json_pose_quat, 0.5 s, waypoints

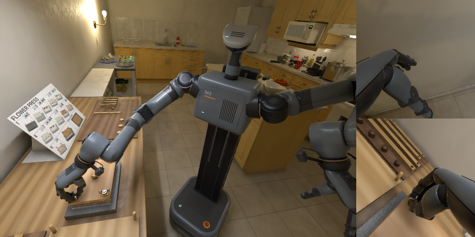R 728 -267 956, 0 1 -100, 90 -44 0, 6, tips 15 36 123, 25 58 124, 6 59 125, -13 40 59. L 380 444 1115, -1 0 -100, -50 -87 1, 96, tips 17 13 122, 29 -106 123, 6 -107 125, -18 -107 121. Camera 839 222 1548, -72 -45 -53, -57 82 8
{"right": {"position": [0.728, -0.267, 0.956], "rotation": [0.002, -0.850, -0.527, -0.003], "gripper": 0.006, "thumb": [0.015, 0.036, 0.123], "index": [0.025, 0.058, 0.124], "middle": [0.006, 0.059, 0.125], "ring": [-0.013, 0.040, 0.059]}, "left": {"position": [0.380, 0.444, 1.115], "rotation": [0.003, 0.966, -0.260, -0.004], "gripper": 0.096, "thumb": [0.017, 0.013, 0.122], "index": [0.029, -0.106, 0.123], "middle": [0.006, -0.107, 0.125], "ring": [-0.018, -0.107, 0.121]}}

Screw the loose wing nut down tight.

{"right": {"position": [0.727, -0.267, 0.956], "rotation": [0.004, -0.942, -0.335, 0.000], "gripper": 0.000, "thumb": [0.022, 0.064, 0.109], "index": [0.024, 0.046, 0.120], "middle": [0.006, 0.043, 0.116], "ring": [-0.013, 0.042, 0.057]}, "left": {"position": [0.379, 0.443, 1.116]}}
